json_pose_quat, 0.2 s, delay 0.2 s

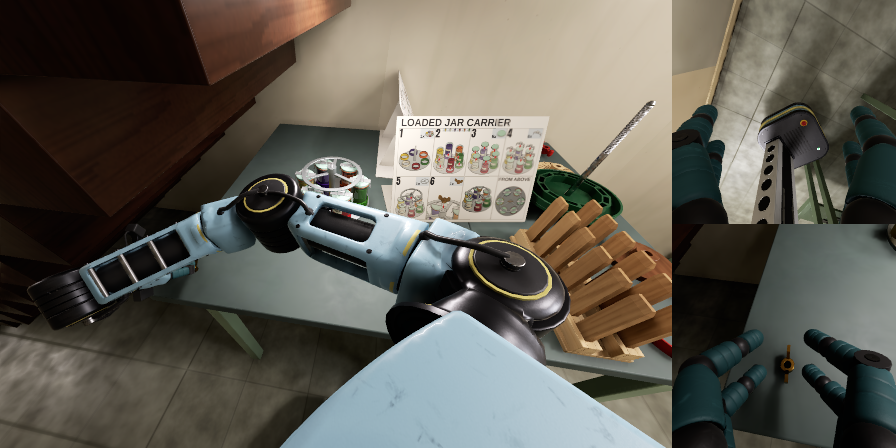R 597 -40 68, 53 -55 -64, -72 -69 0, 34, tips 19 -25 131, 19 25 131, -19 25 131, -19 -25 131. L 203 499 132, 0 0 -100, 87 -50 0, 112, tips 19 66 131, 19 -66 131, -19 -66 131, -19 66 131. Base. Head -47 46. Camera 107 -56 516, 47 -51 -72, -73 -68 0
{"right": {"position": [0.597, -0.040, 0.068], "rotation": [0.166, 0.834, -0.355, 0.388], "gripper": 0.034, "thumb": [0.019, -0.025, 0.131], "index": [0.019, 0.025, 0.131], "middle": [-0.019, 0.025, 0.131], "ring": [-0.019, -0.025, 0.131]}, "left": {"position": [0.203, 0.499, 0.132], "rotation": [0.000, -0.865, -0.501, 0.002], "gripper": 0.112, "thumb": [0.019, 0.066, 0.131], "index": [0.019, -0.066, 0.131], "middle": [-0.019, -0.066, 0.131], "ring": [-0.019, 0.066, 0.131]}, "base": [0.000, 0.000, 0.000], "head": [-0.820, 0.804]}

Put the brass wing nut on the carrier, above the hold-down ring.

{"right": {"position": [0.598, -0.048, 0.047], "rotation": [0.183, 0.818, -0.391, 0.381], "ring": [-0.019, -0.025, 0.130]}, "head": [-0.818, 0.803]}
